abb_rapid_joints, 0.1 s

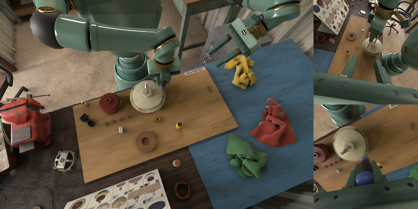R joints 119 0 -106 82 139 -92 115, 472 57 252, 1 1 -100, 20 98 1, 29. L joints 85 57 -51 92 156 -109 -16, 501 237 359, -1 -71 -70, -100 1 0, 45. Torso joints 291. Base. Camera 770 -78 801, -36 13 -93, 34 94 0
T_ROB_R: MoveAbsJ [119.1,0.4,-106.0,81.6,139.5,-92.3,115.4], vmax, fine, tool0;
T_ROB_R: g_MoveTo 28.8;
T_ROB_L: MoveAbsJ [84.6,57.1,-51.1,92.1,155.7,-109.4,-15.5], vmax, fine, tool0;
T_ROB_L: g_MoveTo 45.3;
Set_torso [291.4];
Set_base [0.0,0.0,0.0];

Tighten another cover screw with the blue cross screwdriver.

T_ROB_R: MoveAbsJ [115.0,1.8,-100.1,84.0,136.1,-97.8,93.3], vmax, fine, tool0;
T_ROB_R: g_MoveTo 18.9;
